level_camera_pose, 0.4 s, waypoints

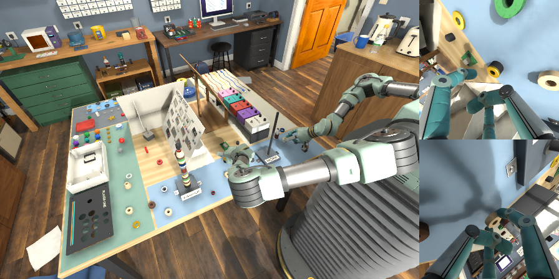R 407 820 807, -50 75 42, -58 -66 48, 36, tips 0 29 102, 24 11 149, -19 11 148. L 52 803 685, -23 76 61, 26 65 -71, 47, tips 0 -27 103, 29 -17 145, -29 -17 145. Base. Camera 857, -4 70 71, 100 5 0
R602705452450575542442434548036t500500500i500500500m500500500 L513701421477576561526565429047t500500500i500500500m500500500 B500500500

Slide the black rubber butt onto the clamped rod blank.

R602705452450575542443434549022i492499498m508498497 L513701421477576561526565429050i502499501m498499501
